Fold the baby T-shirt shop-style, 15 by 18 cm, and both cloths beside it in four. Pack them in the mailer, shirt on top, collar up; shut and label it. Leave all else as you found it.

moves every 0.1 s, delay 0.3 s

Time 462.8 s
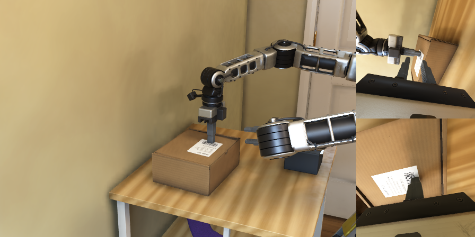C520 R525638579500600500547500588000e587572615 L551627569415514551512599493029e556598486

R501487501
R500491501
R500497500
hold
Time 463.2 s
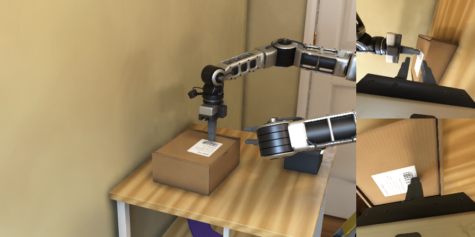C520 R526636581500600500548500588000e587570616 L551627569415514551512599493029e556598486

hold
R502494502500499501510 L498505500
R505488505500498502517 L496510500500499500500
R508481509500498504500 L495514500500498500500
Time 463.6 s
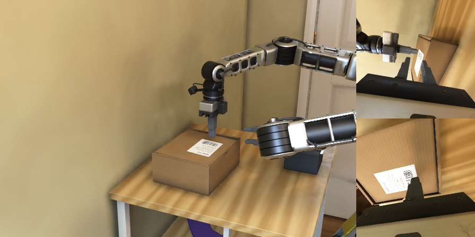C520 R526634581500600500548500588000e588569617 L551627569415514551512599493029e556598486

R511477511500497505511 L494516501500498500497
R513476512500497506500 L493517500500498500500
R514479512500497505510 L493515500500498500500
R515482514501496504500 L494512500e501503502
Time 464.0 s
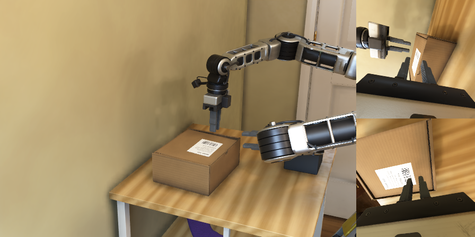C520 R528627583495600500545502589028e590566621 L549632569414514549512599493028e557600486

R516484515502495504509 L495509500500499500500
R517486516502495504500 L495508500
R517486517502495503510 L495508499
R518487518503495503500 L495507499
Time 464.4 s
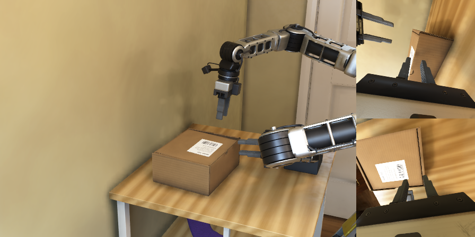C520 R535619589487599500539505592047e599561631 L546638569413514547512599493026e558603487

R520488518503495503509e524492517 L495507499
R521489518502496503500 L496506499500499500500
R521490519502495503509 L496505499
R521492520503495503500 L497504500
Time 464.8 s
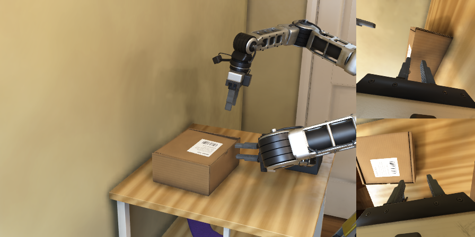C520 R543613597481598503532503595066e608558639 L544641569413514547512599494026e558604487

R522494520503495503505 L497503499500500500497
R518496517502496503500 L497501499
R513498513501498502500
R507499506501499501500 L497500500500499500500
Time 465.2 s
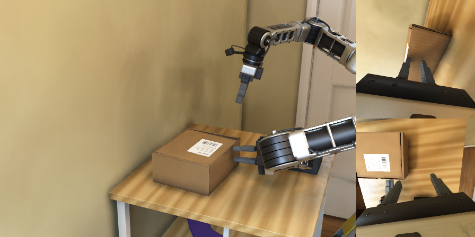C520 R552608605476597505525501597080e620557647 L542643568412514546512599494026e559605487

L495501500
R500500500 L492501500500499500500
L490500501500499500500
L489500501500498500500
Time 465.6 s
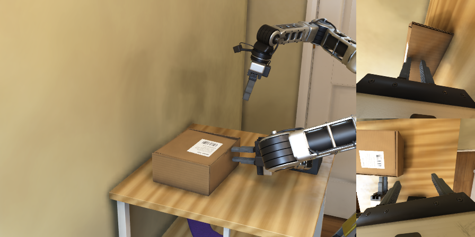C520 R557607610472596506521500598080e628559652 L541643568412514545512599494023e559605486

L489500500
L490500501500499500500
L489500500e499496502
L490500501500498500500
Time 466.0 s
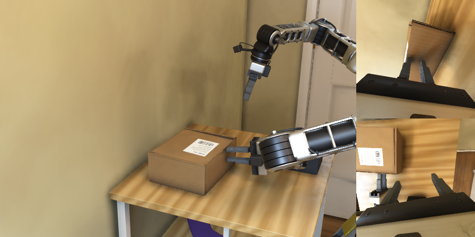C520 R557607610473596506521500598080e628559652 L537644568411514543512599494023e558605486

L490500501
L490500501500499500500
L490500500500499500500
L490500500500498500500
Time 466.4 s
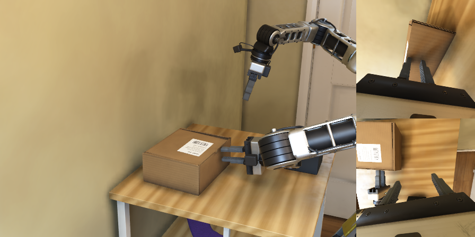C520 R557607610473596506522500598080e628559652 L532644569410514541512599494023e558604486

L489500501
L490501501500499500500
L490501501500498500500
L492500501
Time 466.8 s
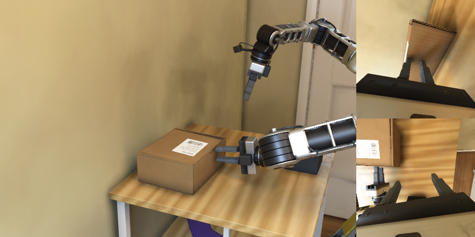C520 R557607610473596506522500598080e628559652 L528644569409513539512599495023e558604486

L494500500
hold
L499500500
hold
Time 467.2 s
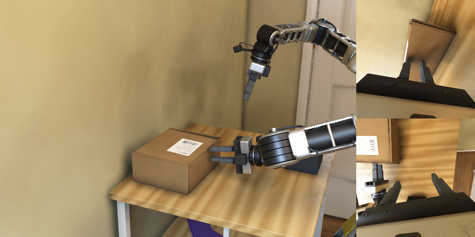C520 R557607610473596506522500598080e628559652 L524644569408513538512599495023e558604487

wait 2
L505499498500500499504
L511497494499501498511e498495496
L517494490499502498500e497493493
L521491489499503498509
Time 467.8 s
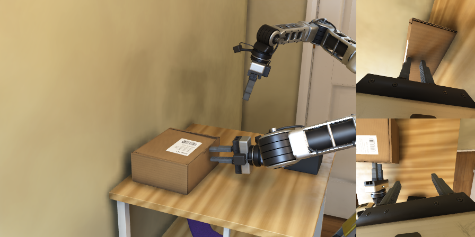C520 R557607610473596506522500598080e628559652 L524644569408514538513599495023e558604486

L522490489499505496500
L520488489498507494511
L519487489498508493500
L519486489498508493510
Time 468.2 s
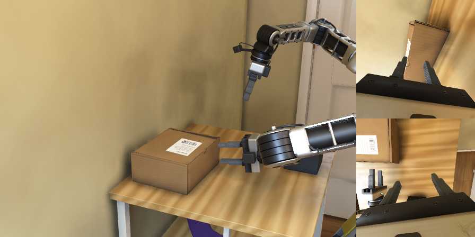C520 R557608610473596506522500598080e628559652 L532641565411518541516598493043e557601483

L518485489498508493500e497479479
L517483490498509492511
L517481490498509492500
L516480490498508493505
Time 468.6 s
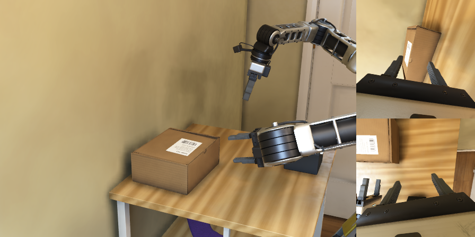C520 R557607610473596506522500598080e628559652 L541635560419528551525596487064e555595473

L512483492499506494500
L507487495499505496500
L504493497
L501498499500501499500
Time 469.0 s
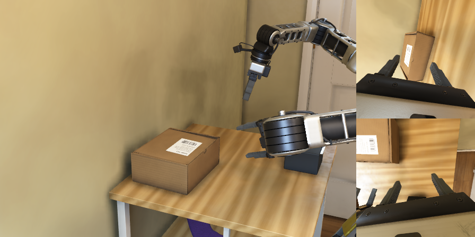C520 R557607610473596506522500598080e628559652 L548626555429538560534592481080e555585463

hold
L499500500
hold
hold
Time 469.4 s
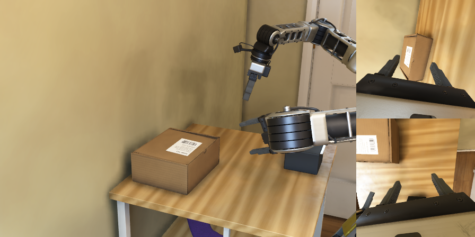C520 R557608610473596506522500598080e628559652 L549624554433541562536591479080e556581459

hold
hold
hold
hold
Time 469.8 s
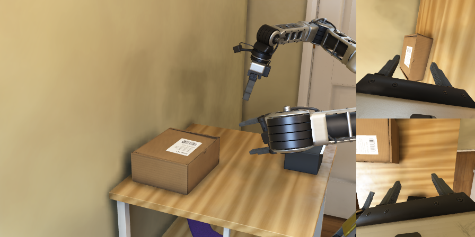C520 R557607610473596506522500598080e628559652 L549624554433541562536591479080e556581459

hold
hold
hold
hold
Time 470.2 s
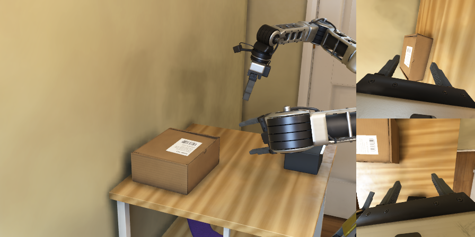C520 R557607610473596506522500598080e628559652 L549624554433541562536591479080e556581459

done
